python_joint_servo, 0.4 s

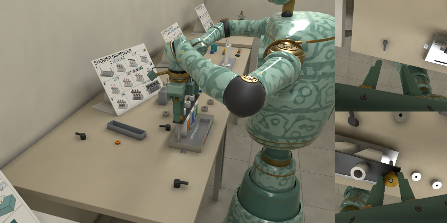R joints 87 40 -96 117 -131 99 20, 397 -144 149, 1 0 -100, 46 -89 0, 27. L joints 99 78 -85 128 136 -118 -89, 350 338 270, 0 0 -100, 1 -100 0, 39. Torso joints 378. Base. Camera 124 1206 730, 26 -86 -45, -96 -29 0
right.servo_j([1.520, 0.691, -1.675, 2.034, -2.293, 1.733, 0.346])
right.gripper.move(0.027)
left.servo_j([1.724, 1.360, -1.491, 2.236, 2.367, -2.063, -1.554])
left.gripper.move(0.039)
torso.move(0.378)
base.move(0.000, 0.000, 0.000)

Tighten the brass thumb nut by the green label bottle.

right.servo_j([1.403, 0.696, -1.535, 2.030, -2.409, 1.862, 1.127])
right.gripper.move(0.000)
left.servo_j([1.725, 1.356, -1.492, 2.236, 2.368, -2.064, -1.551])
